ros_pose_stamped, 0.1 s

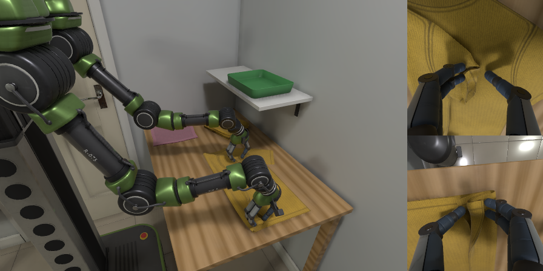R 596 -345 807, -14 0 -99, -99 -2 14, 34, tips 0 -26 145, 12 25 147, -12 25 147. L 690 0 808, -3 0 -100, 100 -1 -3, 34, tips 0 26 146, 12 -25 147, -12 -26 147. Base. Camera 269 -746 1457, 27 81 -52, 94 -33 -3
right_pose: {position: {x: 0.5961, y: -0.3449, z: 0.8068}, orientation: {x: 0.711, y: -0.700, z: -0.050, w: 0.046}}
right_gripper: {position: 0.0343}
right_thumb: {thumb_x: 0.0000, thumb_y: -0.0262, thumb_z: 0.1454}
right_index: {index_x: 0.0115, index_y: 0.0251, index_z: 0.1465}
right_middle: {middle_x: -0.0115, middle_y: 0.0252, middle_z: 0.1466}
left_pose: {position: {x: 0.6898, y: 0.0002, z: 0.8084}, orientation: {x: -0.709, y: -0.705, z: 0.012, w: 0.012}}
left_gripper: {position: 0.0343}
left_thumb: {thumb_x: 0.0000, thumb_y: 0.0260, thumb_z: 0.1456}
left_index: {index_x: 0.0115, index_y: -0.0254, index_z: 0.1465}
left_middle: {middle_x: -0.0115, middle_y: -0.0256, middle_z: 0.1466}
base: {forward: 0.0000, left: 0.0000, turn_left: 0.000}

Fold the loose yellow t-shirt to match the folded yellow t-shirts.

right_pose: {position: {x: 0.6102, y: -0.3452, z: 0.8066}, orientation: {x: 0.715, y: -0.698, z: -0.034, w: 0.033}}
right_gripper: {position: 0.0344}
right_thumb: {thumb_x: 0.0000, thumb_y: -0.0261, thumb_z: 0.1451}
right_index: {index_x: 0.0115, index_y: 0.0257, index_z: 0.1470}
right_middle: {middle_x: -0.0115, middle_y: 0.0258, middle_z: 0.1468}
left_pose: {position: {x: 0.7033, y: -0.0009, z: 0.8085}, orientation: {x: -0.709, y: -0.705, z: -0.002, w: 0.000}}
left_thumb: {thumb_x: 0.0000, thumb_y: 0.0259, thumb_z: 0.1457}
left_index: {index_x: 0.0115, index_y: -0.0257, index_z: 0.1469}
left_middle: {middle_x: -0.0115, middle_y: -0.0252, middle_z: 0.1466}
